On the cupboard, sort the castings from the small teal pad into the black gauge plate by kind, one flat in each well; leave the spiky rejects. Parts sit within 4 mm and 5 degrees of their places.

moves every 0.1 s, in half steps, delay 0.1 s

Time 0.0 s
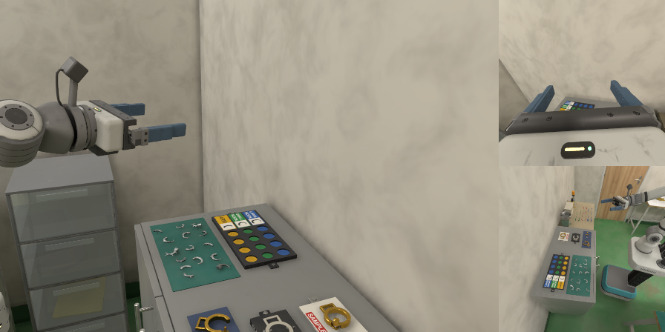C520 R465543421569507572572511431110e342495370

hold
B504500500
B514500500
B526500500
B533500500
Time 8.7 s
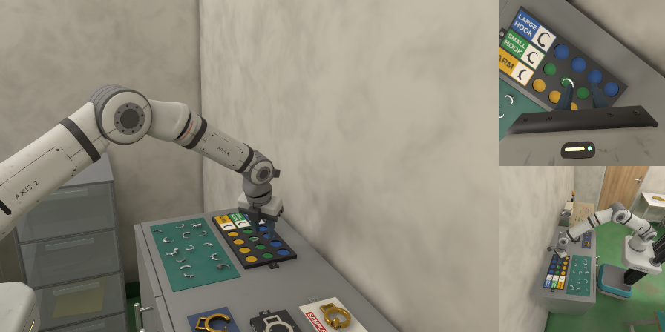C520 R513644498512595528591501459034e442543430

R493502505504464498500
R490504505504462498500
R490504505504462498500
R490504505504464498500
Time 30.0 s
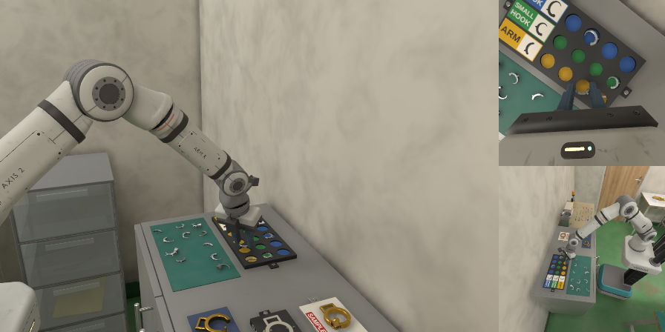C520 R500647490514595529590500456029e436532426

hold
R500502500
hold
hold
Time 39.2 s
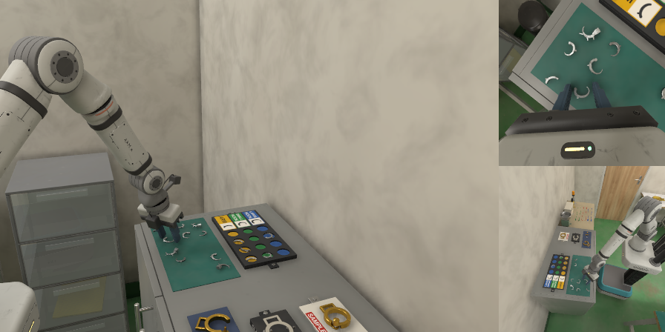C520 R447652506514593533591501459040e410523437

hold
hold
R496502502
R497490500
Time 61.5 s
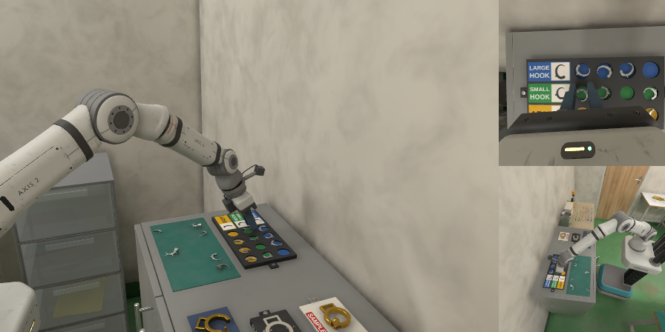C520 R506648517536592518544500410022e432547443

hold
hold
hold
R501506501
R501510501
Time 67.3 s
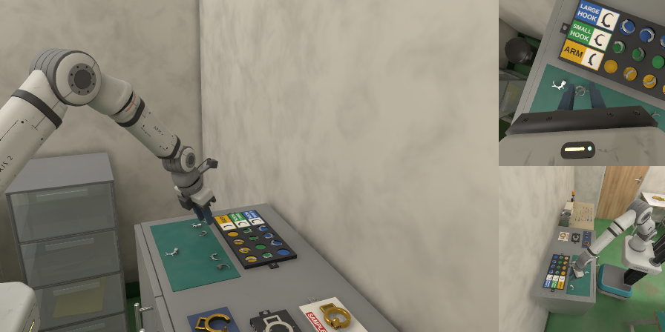C520 R475643515526592529574501433027e419529438

R583516492500512497500
R562522494500510497500
R534522496500506500500
R514516499
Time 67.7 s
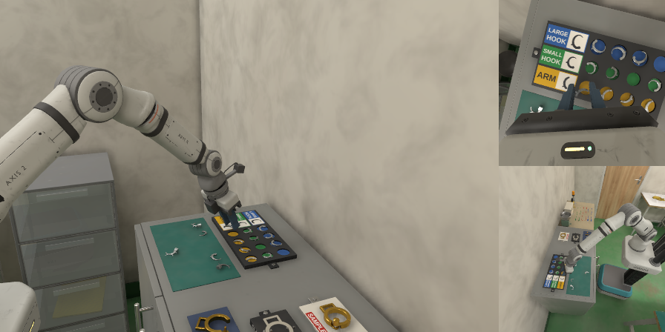C520 R492646513529592526567500426027e427536439

R503506500
hold
hold
R500504500
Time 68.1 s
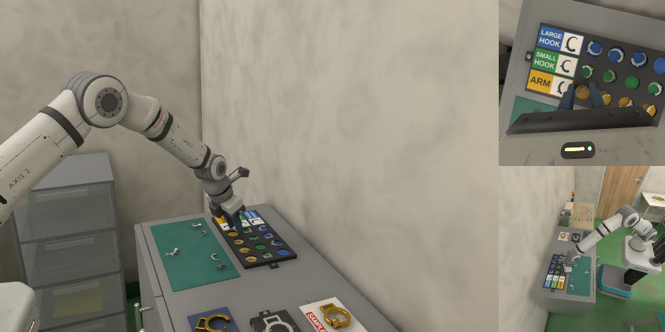C520 R494648513529592526566500425027e429538440

R499510501
R497512500
R499508499500500500507
hold
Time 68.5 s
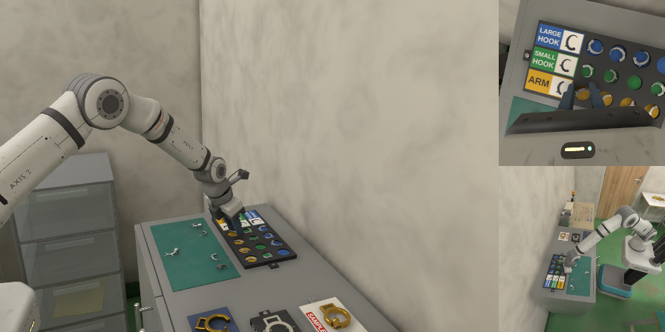C520 R494650513529592526566500425027e429539440

R500502500
hold
R501500499
R500488500
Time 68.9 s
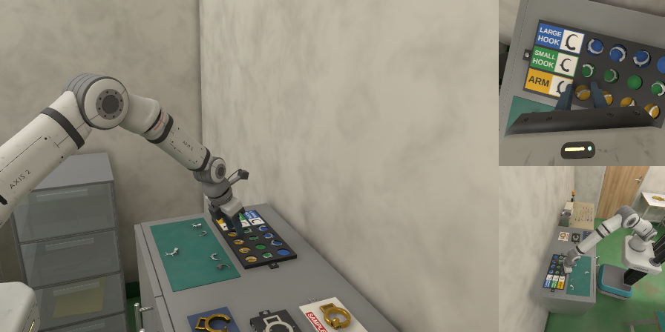C520 R494650513529592526566500425034e429539440

R497474500
R475464504501498499500
R449466508501494499500
R423482513501490499500
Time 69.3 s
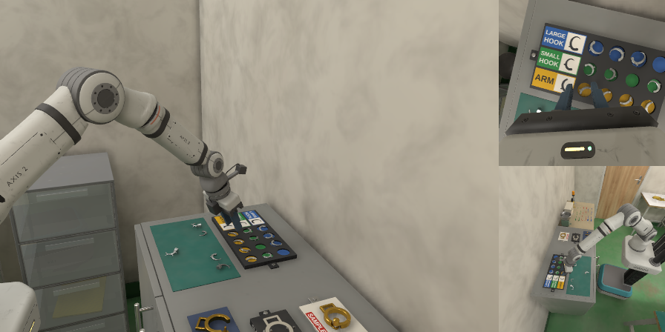C520 R491645514529592527567500426034e427536439

R413500515501488499500
R420518514500488500500
R440522510500492500500
R466524504500494500500
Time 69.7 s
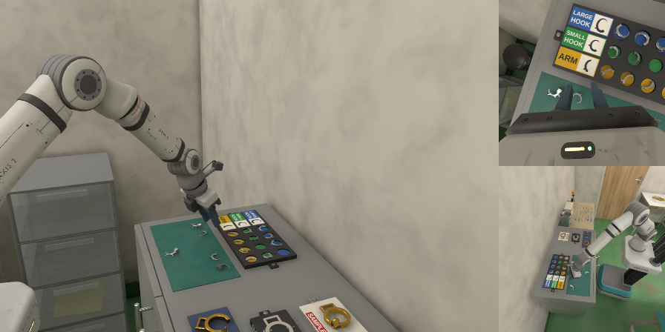C520 R475645516528592529573500431034e419531439

R485518502
hold
R499502501
R500500500
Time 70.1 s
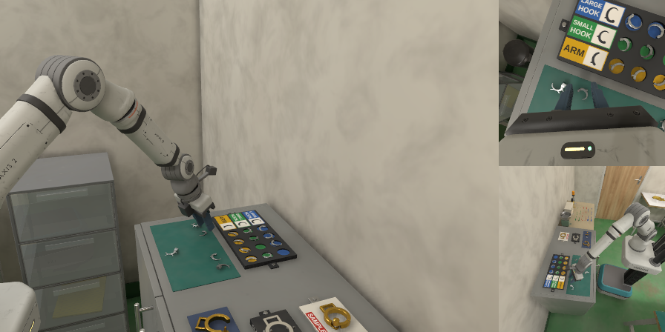C520 R472648517527591530574500433034e418531441

hold
R501502499500500500497
R499508499
R497518497
R499522499500498500500
R500518500
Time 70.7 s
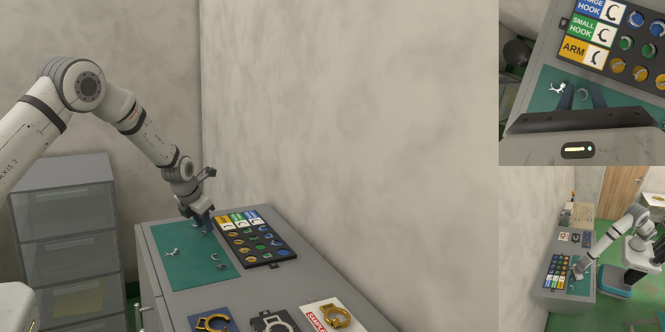C520 R471650517527591530574500433031e418532442

R500510500
hold
hold
R499504499500500500489
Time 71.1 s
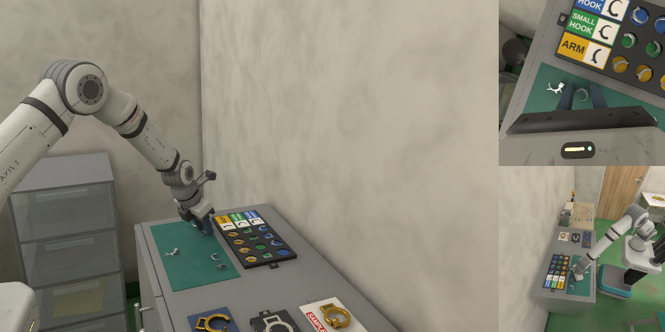C520 R471652517527591531575500433031e419533442

hold
hold
hold
hold
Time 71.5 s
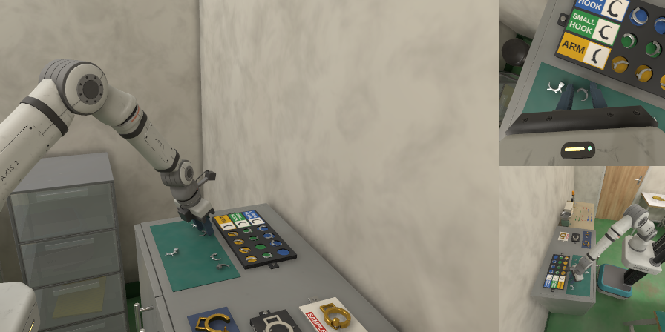C520 R471652517527591531575500433031e419533442

hold
R499502501
R500490500
R504474498
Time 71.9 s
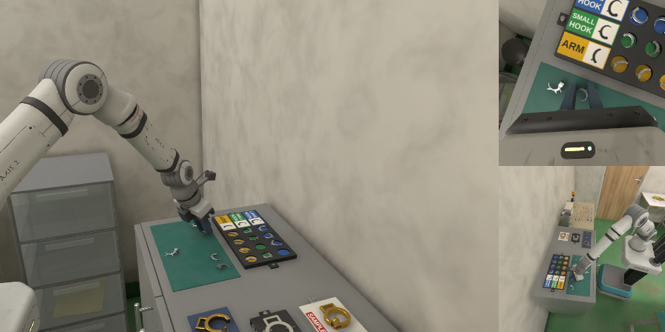C520 R471652516527591530575500433022e419533442

R524462489500504500500
R550460475500510500500
R578466463500516500500
R596474455500518500500
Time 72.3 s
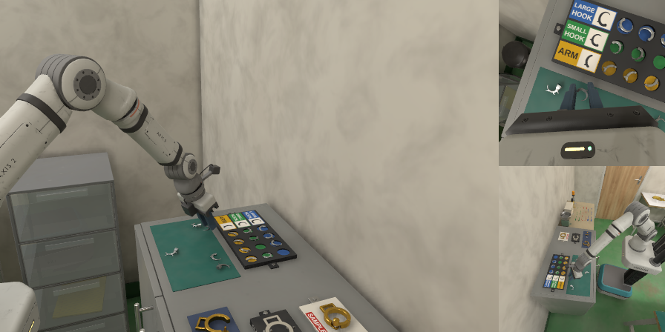C520 R476646514528591529572500431022e420530439

R604484449500518500500
R605496447500518500500
R601504449500518500500
R594510453500516500500
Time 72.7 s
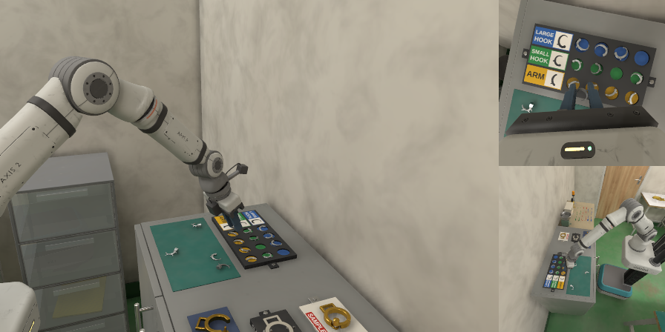C520 R496643504531591526563500422022e428532434

R578516463500512500500
R558522472499510499500
R530520484
R514514494
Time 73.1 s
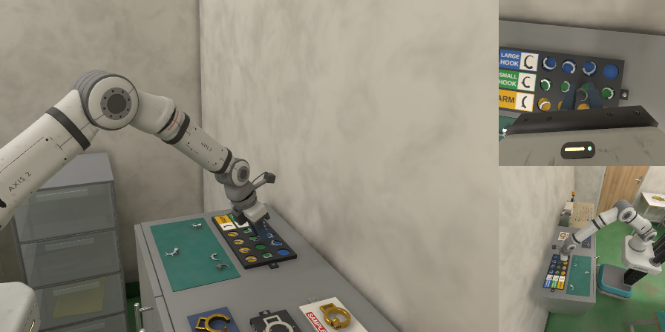C520 R513646496533592523556500417022e437538431

R503508497
hold
hold
hold
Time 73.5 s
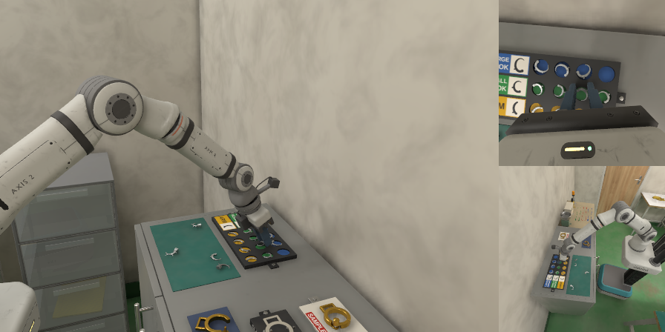C520 R514648495534591522555500416022e438539432

hold
R499506501
R497510500
R497512500
R499506501500500500507
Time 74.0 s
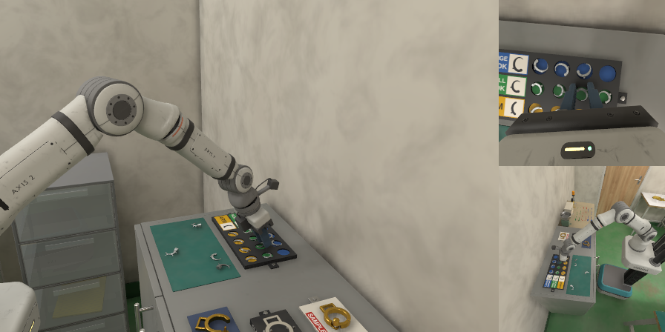C520 R514649495534591522555500416022e438540432

hold
R500502500
hold
R501500499
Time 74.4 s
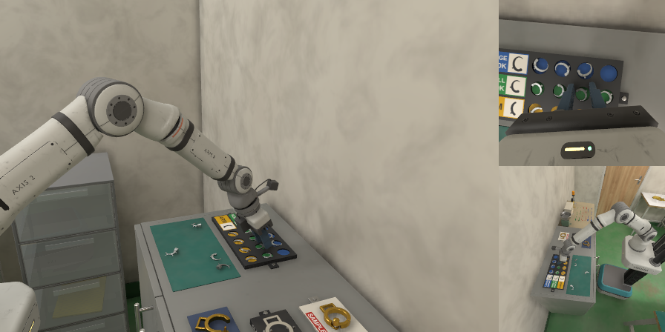C520 R514650496534591522555500416028e438540432

R501488499
R497474497501502501510
R477464490501506501500
R452464481500510503500
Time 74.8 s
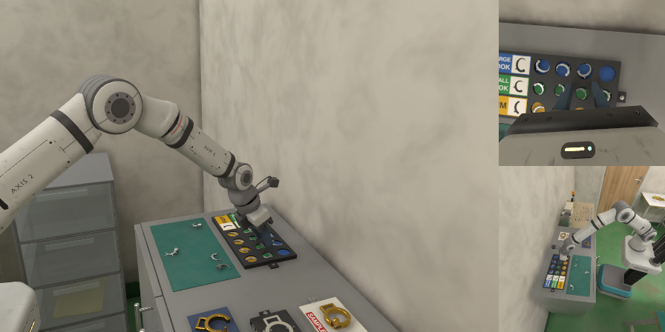C520 R514647495534591522554500416038e438539431

R428476472499514504500
R415492463499516504500
R409508460499518504500
R412514463499518504500
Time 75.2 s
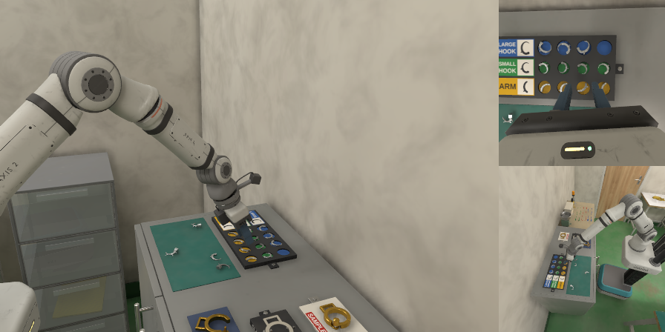C520 R499643489534592518545501411038e430528428

R426520471499514504500
R447524478499510504500
R470524486
R487518494500502503500
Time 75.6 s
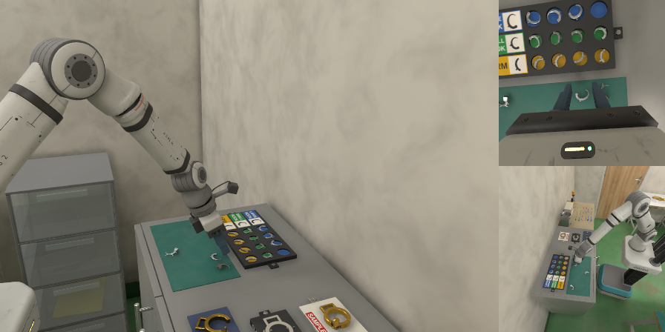C520 R485647483533593515537501407038e423523428

R496510499
hold
hold
hold
R497508500500490500500
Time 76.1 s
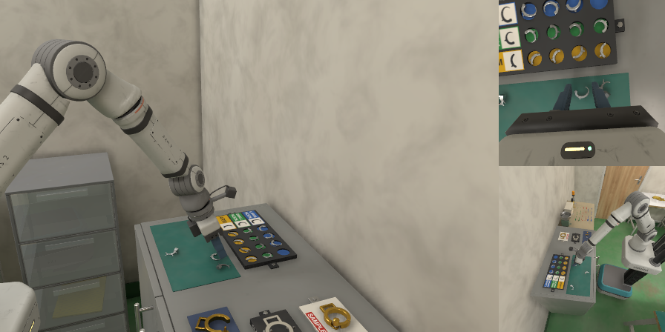C520 R484649483533593515537502407038e423524428

R494516503500480497500
R494520503499484499500
R496516502500492500500
R500510500
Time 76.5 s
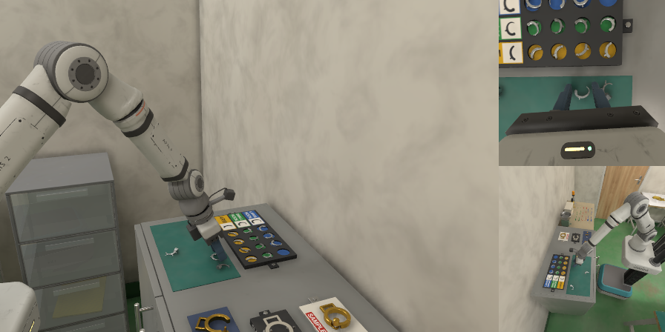C520 R484651483532593517545501411038e424525429

hold
hold
R500506500500502500491
hold
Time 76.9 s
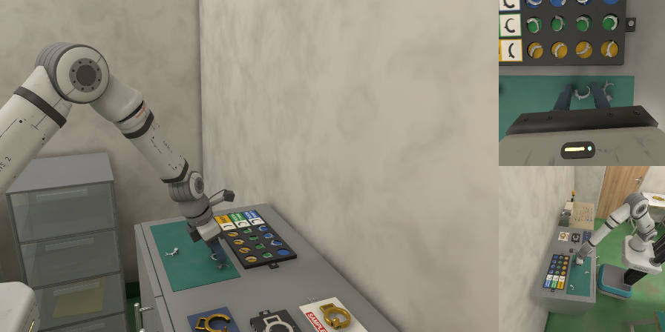C520 R483652484531593518546502411038e425525429

hold
hold
R499504501
R499490501
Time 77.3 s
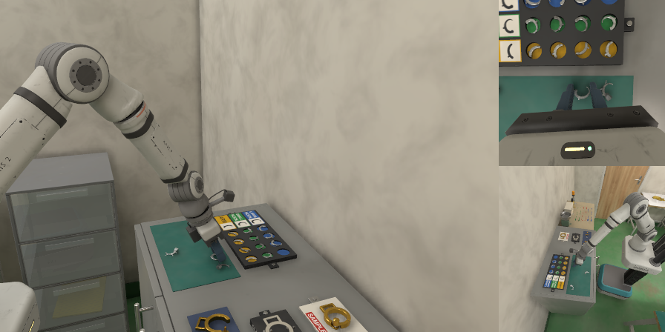C520 R484652483532593517545501411031e424525429

R504476501
R524462503501500499500
R551460503504500496500
R581466509504500493500
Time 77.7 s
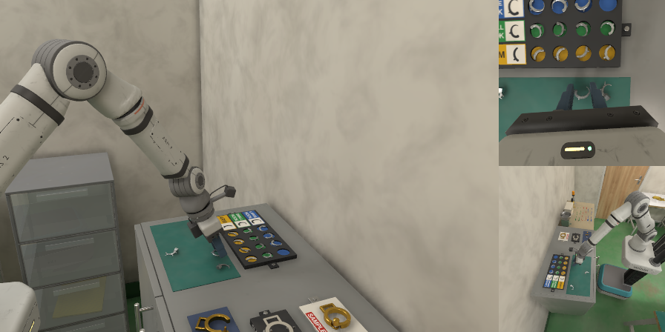C520 R485648484532593518545501411030e424523427

R601474511505502491500
R609486511505502488500
R609494511505500488500
R607502511505500488500
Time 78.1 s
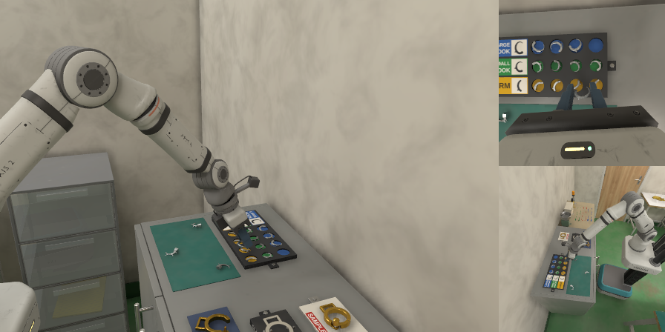C520 R504643486537590521545502411030e430527426

R601506511507500490500
R582514508505498491500
R561520507504498493500
R534520504
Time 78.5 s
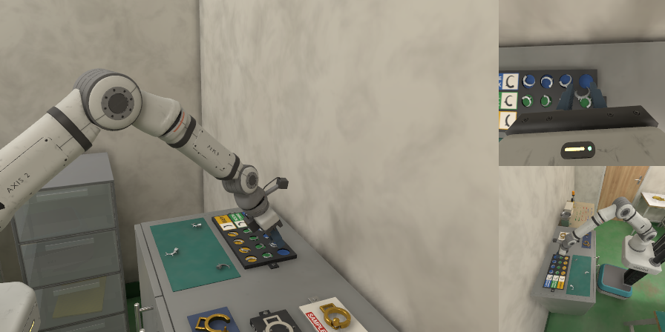C520 R524644488543587524545502411030e440537427

R514516502
hold
R500502500
hold
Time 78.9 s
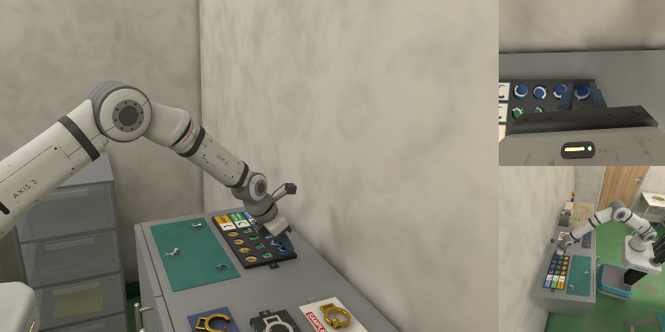C520 R529648488544586525546502411030e443541427

hold
R499506499
R499512499
R499512499
R500508500500500500507
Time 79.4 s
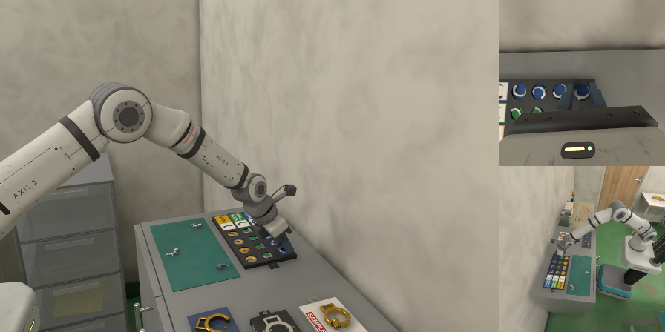C520 R529649488544586525546502411030e443542428

hold
hold
hold
R501502499
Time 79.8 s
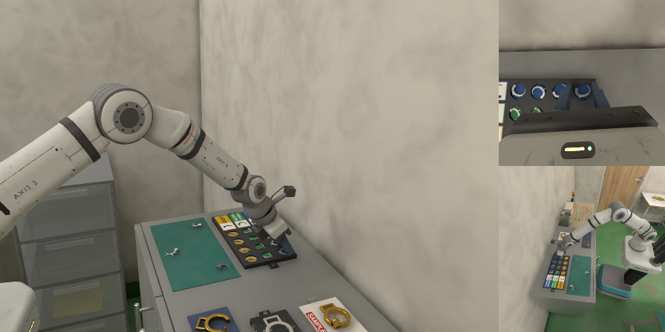C520 R528649488545586525546502411037e443542428

R501490499
R497476497499502499533
R484464491494506497500
R462466482486510498500
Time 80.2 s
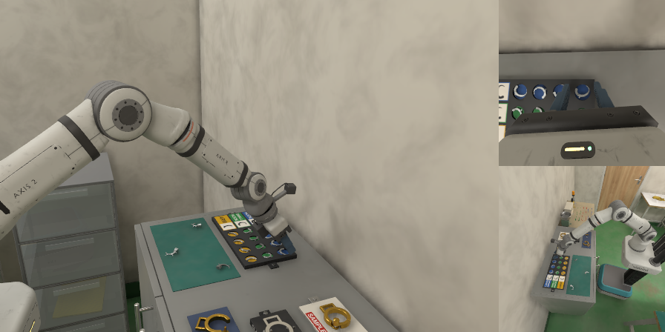C520 R528647488545586524545501411051e443541428

R446478473479516500500
R438492465473520503500
R435500462473522505500
R438502465475522507500
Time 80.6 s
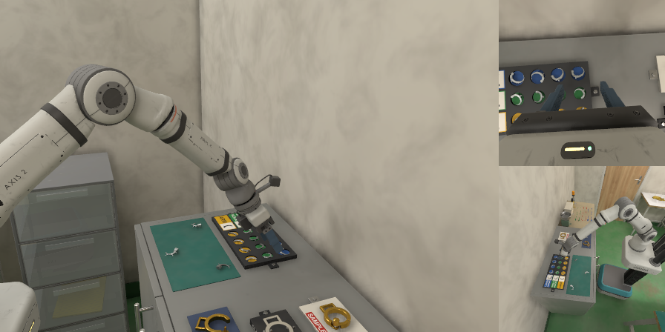C520 R518643482547588505535487407070e436534429

R446510470479518508500
R461516478485512508500
R480520487
R491516495497502503500
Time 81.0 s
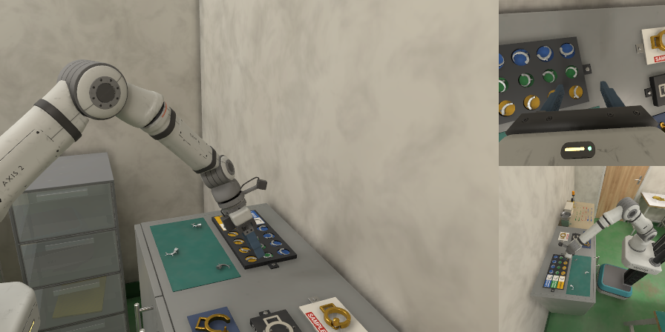C520 R508645476543590489525476406070e431532431

R496510499499502501500
hold
R500500500
hold
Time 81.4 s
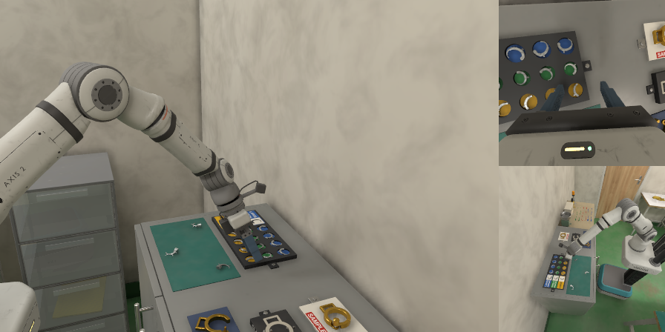C520 R507646476542590488524476406070e432533432

R500500500500500500460
R500500500500500500460
R500500500500500500460
R500498500500500500460
R500500500500500500460
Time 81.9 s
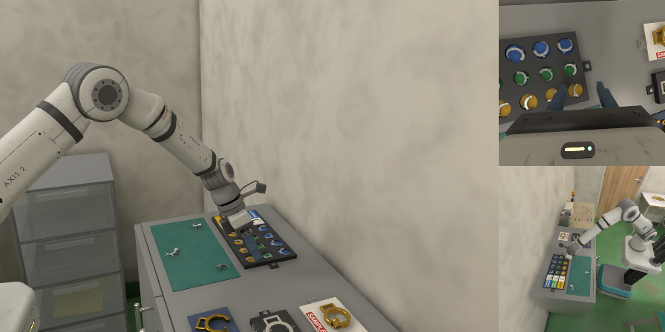C520 R507646476542590488524476406051e432533432

R500500500500500500460
R500500500500500500462
hold
hold
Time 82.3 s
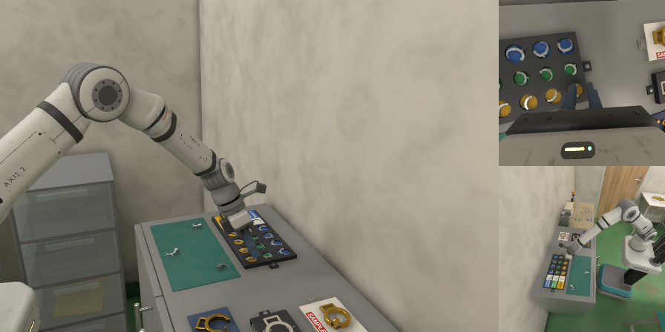C520 R507647476542590488524476406015e432534432

hold
hold
hold
R499500499
R499508499
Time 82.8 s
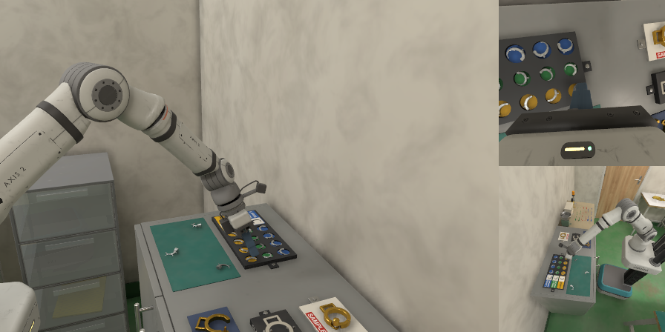C520 R507646476542590488524476406000e432534432

R500516500
R500518500
R501512501
R499504501
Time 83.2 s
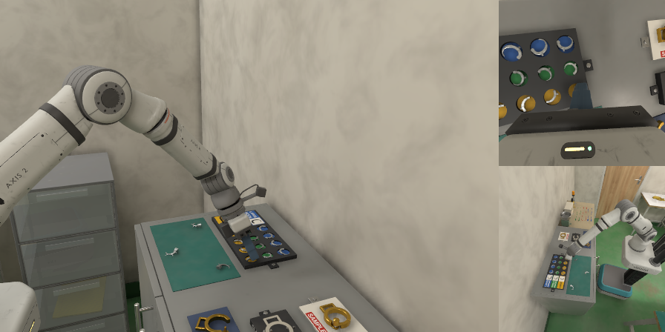C520 R507649476542590488524476406000e432535433

R499500504
R497500506
R497500506
hold
